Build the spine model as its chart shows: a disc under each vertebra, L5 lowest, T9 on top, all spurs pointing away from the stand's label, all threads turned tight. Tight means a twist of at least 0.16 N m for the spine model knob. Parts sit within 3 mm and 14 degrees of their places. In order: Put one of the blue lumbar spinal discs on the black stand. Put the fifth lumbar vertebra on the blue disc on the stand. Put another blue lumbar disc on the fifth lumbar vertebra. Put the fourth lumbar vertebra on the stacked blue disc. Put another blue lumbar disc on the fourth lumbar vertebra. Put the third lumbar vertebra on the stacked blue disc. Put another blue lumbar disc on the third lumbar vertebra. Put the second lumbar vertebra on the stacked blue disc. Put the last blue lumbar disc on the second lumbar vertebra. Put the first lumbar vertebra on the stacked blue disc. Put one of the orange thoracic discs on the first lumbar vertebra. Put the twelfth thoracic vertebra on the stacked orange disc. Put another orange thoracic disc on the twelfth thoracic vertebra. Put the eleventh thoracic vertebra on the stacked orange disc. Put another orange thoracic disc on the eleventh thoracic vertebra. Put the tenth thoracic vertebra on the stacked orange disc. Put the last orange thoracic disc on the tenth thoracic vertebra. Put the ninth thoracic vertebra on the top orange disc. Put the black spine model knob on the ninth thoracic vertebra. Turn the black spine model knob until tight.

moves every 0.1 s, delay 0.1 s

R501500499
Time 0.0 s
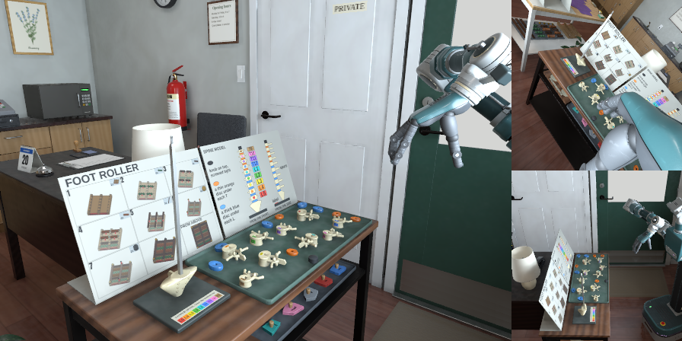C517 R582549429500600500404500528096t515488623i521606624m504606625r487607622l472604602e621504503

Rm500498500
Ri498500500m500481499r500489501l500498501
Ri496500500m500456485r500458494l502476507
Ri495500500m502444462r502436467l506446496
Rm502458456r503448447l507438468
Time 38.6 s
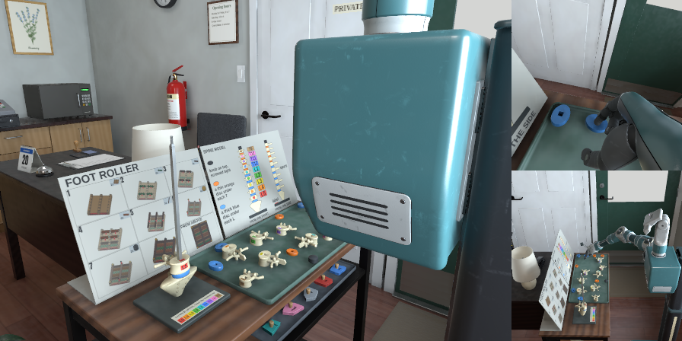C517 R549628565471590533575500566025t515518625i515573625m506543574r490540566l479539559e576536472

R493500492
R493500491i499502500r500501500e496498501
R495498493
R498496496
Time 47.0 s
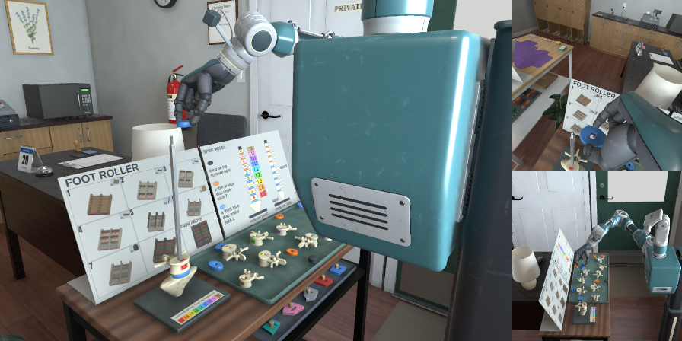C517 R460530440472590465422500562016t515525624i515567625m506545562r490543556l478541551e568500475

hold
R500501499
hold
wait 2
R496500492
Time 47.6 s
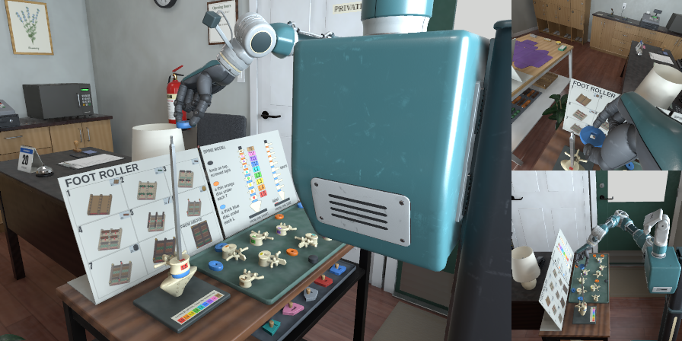C517 R460530440472590465422500562016t515525624i515567625m506545562r490543556l478541551e568501475

R491500485
R486501480
R485502480
R490504486
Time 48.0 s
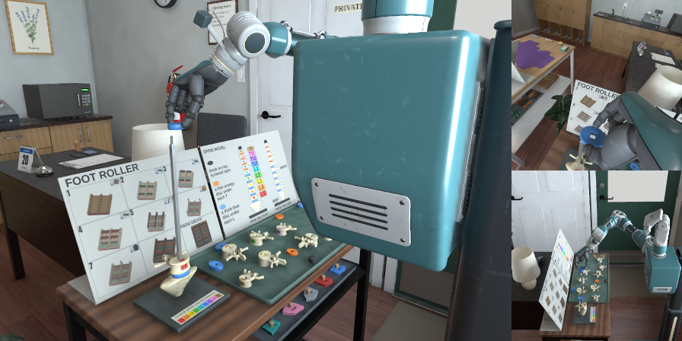C517 R454531434472590465422500562016t515525624i515567625m506545562r490543556l478541551e560499475

R496506493
R500508497
R500510498
R500511498
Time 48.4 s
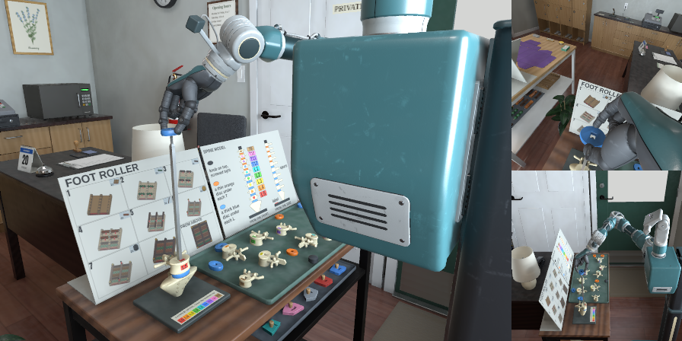C517 R453533433472590465422500562016t515525624i515567625m506545562r490543556l478541551e558500475

R500512498
R500513498e503503501
R501515498
R501522498
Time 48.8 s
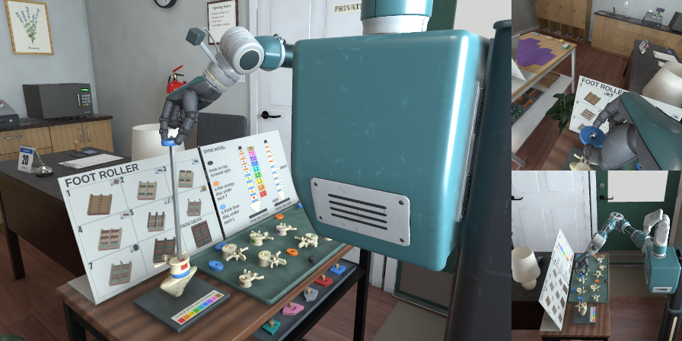C517 R453539433472590465422500562016t515525624i515567625m506545562r490543556l478541551e558502476

R500531498
R500539498
R500543498
R500546498e498521500
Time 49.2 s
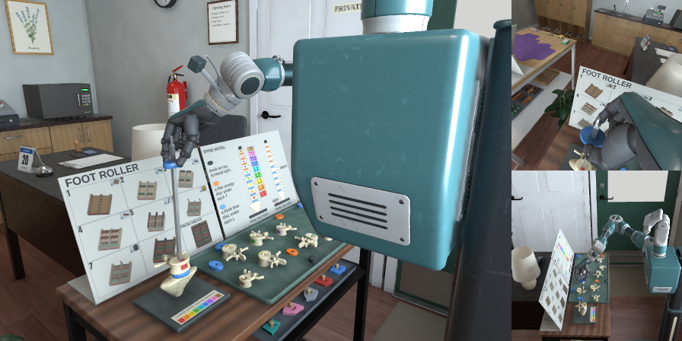C517 R453552433472590465422500562016t515526624i515568625m506545562r490543556l478541551e558507476

R500546498e498520501
R500545498501501500500
R501545498
R500546499
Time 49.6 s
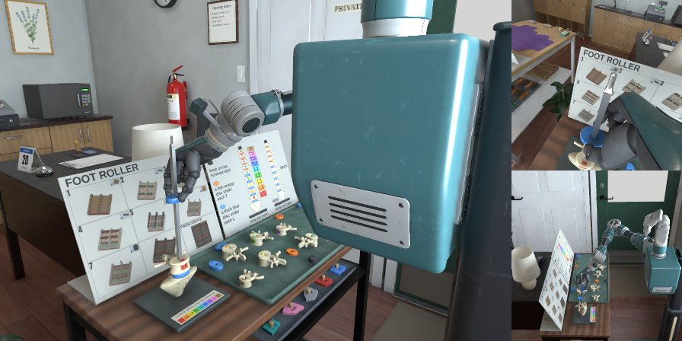C517 R453573432472590466422500563016t515526624i515568625m506545562r490543556l478541551e557519476

R500546499500500500500
R500546499e498522497
R501545499
R500540498
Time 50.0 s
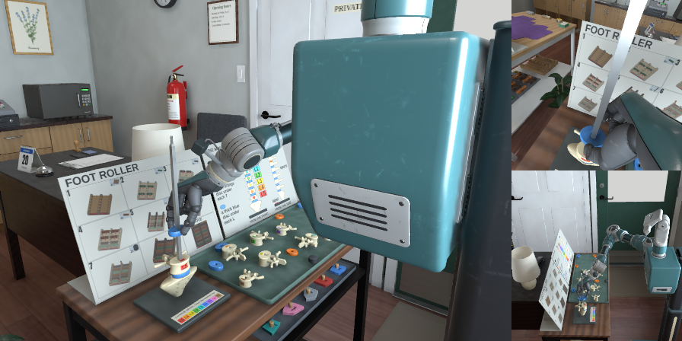C517 R453590432473590466422500562016t515526624i515567625m506545562r490543556l478541551e556527475

R501534498
R500524499
R500515498
R500507498
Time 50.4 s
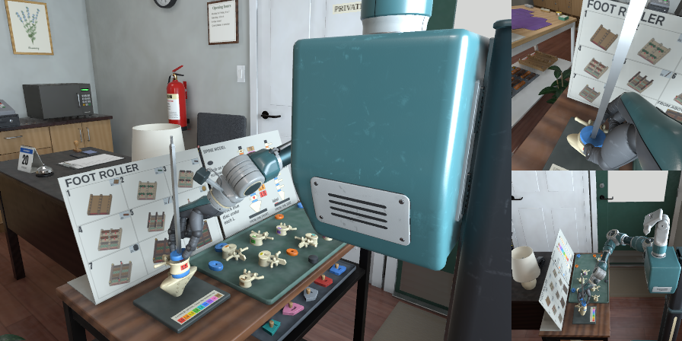C517 R453603432473590466422500562016t515526624i515568625m506545562r490543556l478541551e555536474

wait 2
R500500499t500505499i501494499
Rt499500500i500499500
R500499499t500499500i500501500
R501498499t500499500i500502500
R503493501t500498500i500502500
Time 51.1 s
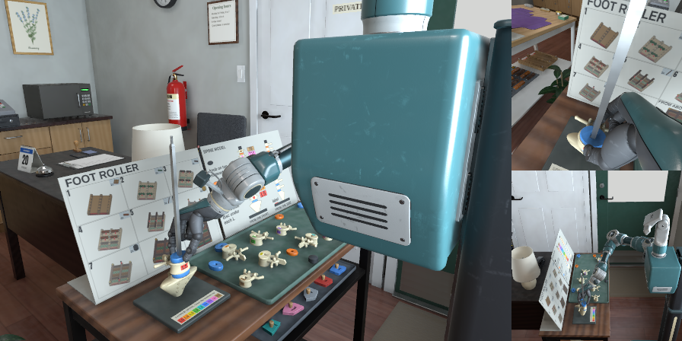C517 R453603432472590466422500562018t515524624i515569625m506545562r490543556l478541551e555536474

R505487505t500497500i500503500
R511481513t500491500i500509500m500499504r500500503l500500502e516481505
R517478522500501500500t501488500i500512500m500498507r500499503l500499503
R523481530500505500500m500499508r500498507l501498506
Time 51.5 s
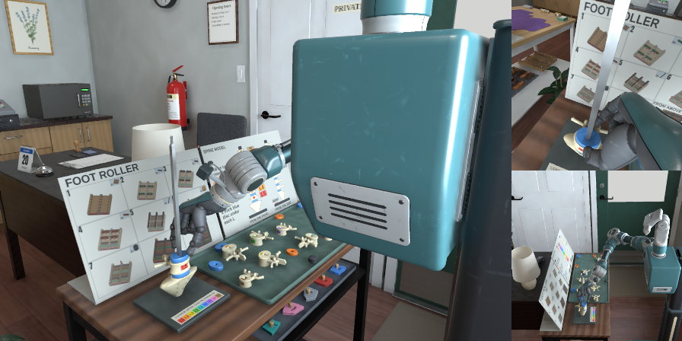C517 R456599435473590466422500562023t515521624i515573625m506545563r490542556l478541551e558532475

R526489535500511500500t500495500m500499507r500499504
R523503532500520500500m500500505r500499503l500500503
R517516527500529499500r500500502l500500502e509512497
R512524521500533499500r500500502l500500502e495518497
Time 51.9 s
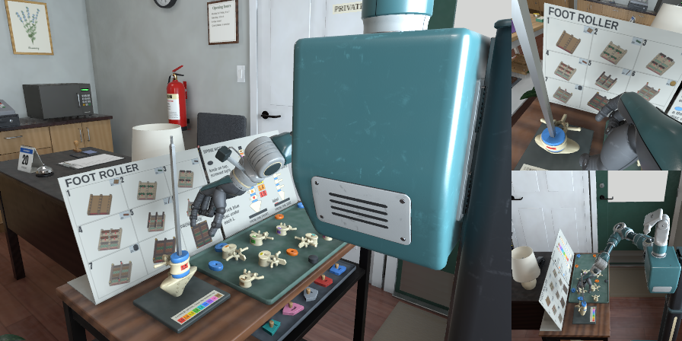C517 R466594448467590470433500574037t515511624i515582625m506543573r490541562l479539557e572528474

R510525519500534500500r500500502e488521496
R511526519501535500500r500500502
R511525519501535500500
R510525519500535500500r500500502
